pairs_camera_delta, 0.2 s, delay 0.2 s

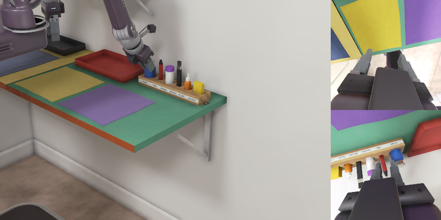R -65 -163 1828, 32 45 83, -77 -39 51, 25. L -406 -273 1799, -1 90 43, 41 40 -82, 70. Base. Camera 767, 0 -90 -44

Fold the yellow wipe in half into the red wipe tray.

R: position x=-54 y=+2 z=+2 rotation rx=-1.1 ry=+9.9 rz=+18.9 grip=+40 | L: position x=-30 y=+25 z=+65 rotation rx=-0.2 ry=+19.0 rz=+9.9 | base forward=+0 left=+0 turn_left=+0.0
